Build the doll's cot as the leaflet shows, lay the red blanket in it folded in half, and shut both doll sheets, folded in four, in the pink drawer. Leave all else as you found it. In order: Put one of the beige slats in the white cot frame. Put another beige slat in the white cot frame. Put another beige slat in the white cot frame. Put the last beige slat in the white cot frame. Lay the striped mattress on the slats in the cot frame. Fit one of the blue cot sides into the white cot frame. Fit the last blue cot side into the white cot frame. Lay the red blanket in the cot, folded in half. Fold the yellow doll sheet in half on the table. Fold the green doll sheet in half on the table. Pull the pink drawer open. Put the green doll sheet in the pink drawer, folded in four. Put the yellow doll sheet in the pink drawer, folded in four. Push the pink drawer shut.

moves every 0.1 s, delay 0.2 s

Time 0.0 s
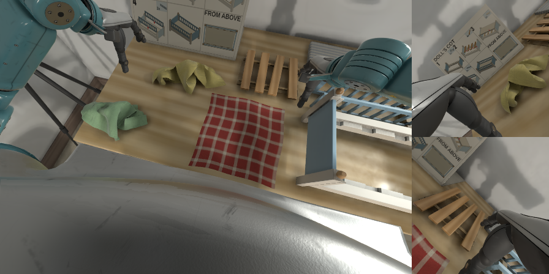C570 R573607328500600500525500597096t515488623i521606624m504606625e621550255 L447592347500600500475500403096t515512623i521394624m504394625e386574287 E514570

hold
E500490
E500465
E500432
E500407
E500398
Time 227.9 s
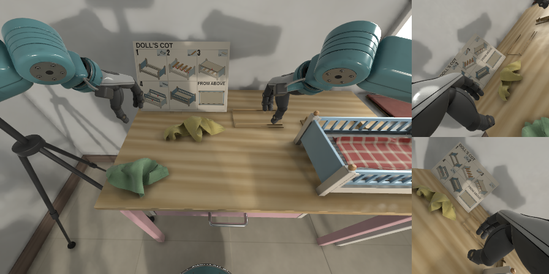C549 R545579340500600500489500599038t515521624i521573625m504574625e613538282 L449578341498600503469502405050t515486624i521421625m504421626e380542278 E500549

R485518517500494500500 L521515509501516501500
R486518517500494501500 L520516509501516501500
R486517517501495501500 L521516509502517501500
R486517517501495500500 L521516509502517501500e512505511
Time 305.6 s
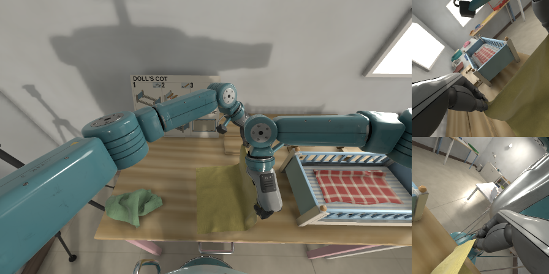C549 R536618288500600500513500401000t516542625i521551626m506546625e595557296 L536618343500600500400500501000t515455625i522449626m505453626e457564303 E500549

hold
hold
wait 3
R491503500 L491503500
R482507499 L482506500e479500504
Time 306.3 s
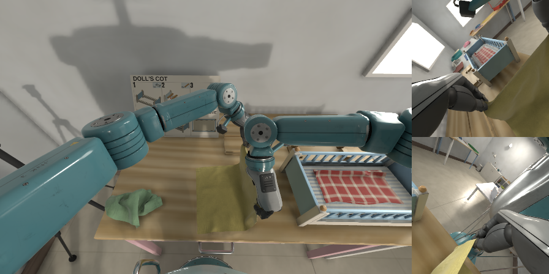C549 R536618288500600500513500401000t516542625i521551626m506546625e595557296 L536618343500600500400500501000t515455625i522449626m505453626e457564303 E500549

R478508499 L477508500e474501504
R479508499 L477508499e475503503
R480508499 L478508498
R480509499 L479508499
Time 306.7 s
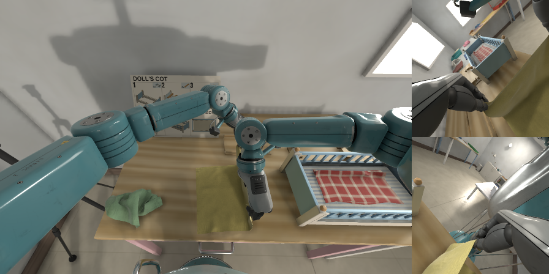C549 R531620288500600500513500401000t516542625i521551626m506546625e590559299 L531619344500600500400500500000t515455625i522448626m505453626e450564304 E500549

R480510499e480506505 L479509499
R480510499e480504505 L479511499
R481511499 L479511499500500498500
R482513499 L479512499500500496500
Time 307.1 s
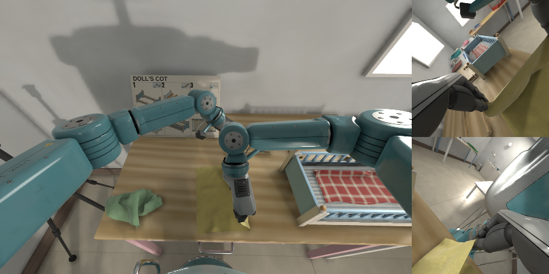C549 R522624288500600500513499401000t516542625i521551626m506546625e582562301 L521623343500600500400500500000t515455625i522448626m505453626e440567304 E500549

R483514499 L480513499500500494500
R483514499 L481514499500500493500
R484515498 L481515500500500493500
R484515498 L481516500500500493500
